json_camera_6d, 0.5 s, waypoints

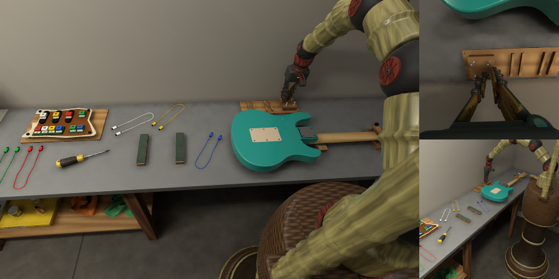R 385 -217 1166, -4 54 84, -100 5 -8, 13. Base. Camera 832, 3 -62 -78
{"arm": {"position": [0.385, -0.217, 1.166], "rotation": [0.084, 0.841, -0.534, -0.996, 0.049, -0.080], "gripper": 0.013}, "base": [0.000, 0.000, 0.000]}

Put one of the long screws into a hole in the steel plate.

{"arm": {"position": [0.385, -0.217, 1.165], "rotation": [0.084, 0.841, -0.534, -0.996, 0.049, -0.080], "gripper": 0.000}, "base": [0.000, 0.000, 0.000]}
